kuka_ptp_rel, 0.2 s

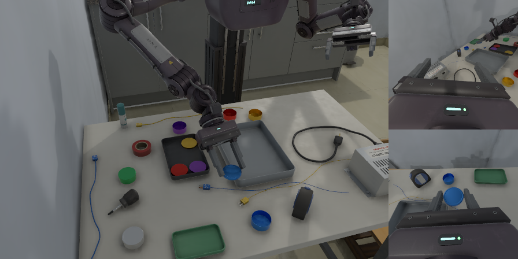R joints 62 74 -96 104 1 -28 -87, 600 -337 93, 84 4 -55, 2 -100 -4, 51. L joints -18 24 22 138 -60 -8 -150, 443 139 266, 69 -69 -22, -72 -62 -30, 110. Torso joints 740. Base. Camera 1104 -640 686, -73 29 -62, 37 93 -1

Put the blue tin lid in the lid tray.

R: PTP_REL {A1 -3.00, A2 7.91, A3 -1.25, A4 7.12, A5 4.97, A6 1.91, A7 -2.08}
R: GRIP(46.3)
